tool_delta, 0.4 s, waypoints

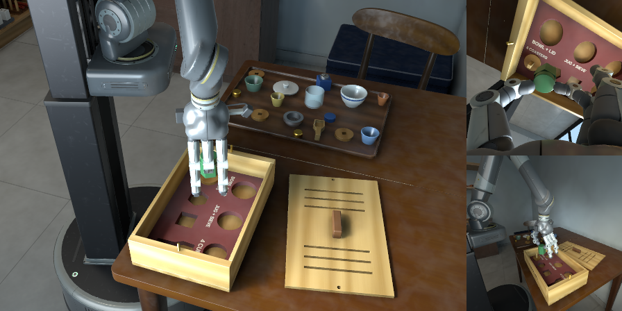R -55 790 940, -1 99 14, 9 14 -99, 32, tips 0 -29 158, 30 95 176, 0 27 159, -30 94 176. Base. Camera 936, 0 64 77, 100 -1 0

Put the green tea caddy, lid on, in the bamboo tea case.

R473522542499498494486t500513493i500500500m500481491r500501500 B500500500
